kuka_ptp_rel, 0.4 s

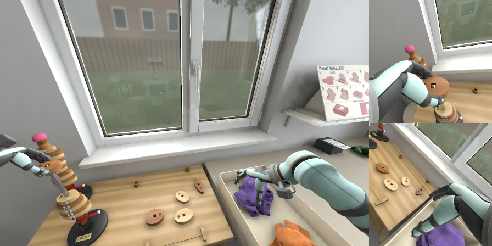R joints 39 59 -15 121 100 -93 52, 461 -199 222, -10 18 -98, 87 50 0, 77, tips 12 -5 105, 18 84 105, 4 84 105. L joints 2 78 41 126 105 -110 115, 415 433 357, 34 -34 -88, -70 -72 1, 45, tips 12 -11 104, 18 -67 105, 4 -70 105. Torso joints 233. Base. Head 3 18. Camera 161 5 629, 90 5 -43, 5 -100 -1

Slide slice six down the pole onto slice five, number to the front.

R: PTP_REL {A1 0.04, A2 0.09, A3 0.07, A4 0.06, A5 0.11, A6 -0.02, A7 0.05}
L: PTP_REL {A1 -1.01, A2 -11.76, A3 -6.18, A4 4.12, A5 -12.48, A6 2.34, A7 -4.35}
L: GRIP(30.1)
